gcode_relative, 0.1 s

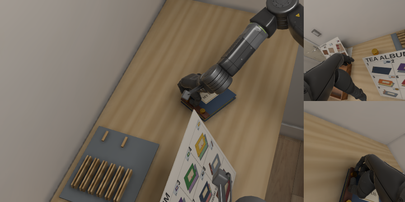R 433 -465 24, 1 0 -100, 44 -90 1, 10, tips 17 29 106, 18 65 108, 7 43 74, -10 40 66, -22 39 59. L 588 171 318, 0 0 -100, -100 0 0, 96, tips 15 12 123, 21 -106 124, 4 -106 125, -13 -107 122, -28 -104 102. Base. Camera 649 405 1116, -6 -63 -78, -99 13 -2

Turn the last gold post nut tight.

T1 G91 G1 X0.1 Y-0.5 Z-1.5 A0.0 B0.0 C0.0 S8.6
T1 M100 (thumb) 0.1 2.5 0.0
T1 M100 (index) 0.7 -2.5 -0.2
